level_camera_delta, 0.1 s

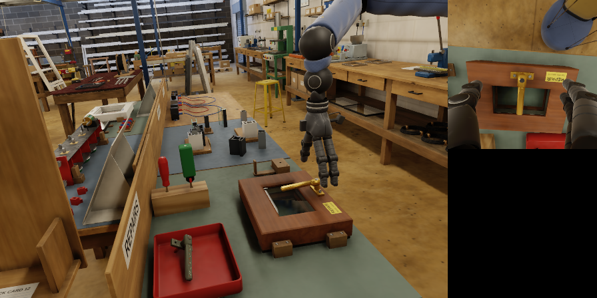R 244 408 872, -1 100 0, 15 0 -99, 152, tips 0 -91 177, 15 89 178, -15 90 178. Base. Camera 494, -3 35 94, 100 9 0

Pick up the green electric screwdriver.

R492497502500503500490t500509500i500490500m500491500 B500500500
